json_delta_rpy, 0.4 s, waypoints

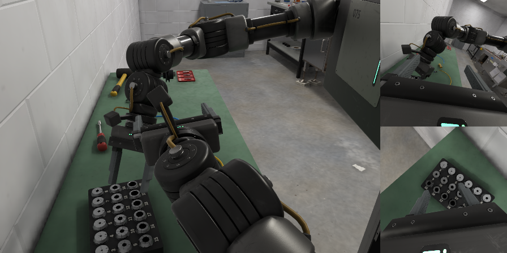R 605 105 144, 15 49 -86, 96 -29 0, 70. L 497 139 327, 24 -97 -7, -96 -25 13, 110. Base. Camera 426 628 564, 7 -88 -46, -100 -8 0

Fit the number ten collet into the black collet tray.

{"right": {"position": {"x": -1.1, "y": -2.2, "z": 2.6}, "rotation": {"roll": -0.1, "pitch": 0.1, "yaw": 0.1}}, "left": {"position": {"x": 0.2, "y": 1.2, "z": -0.3}}, "base": {"forward": -0.1, "left": 0.0, "turn_left": 0.0}}
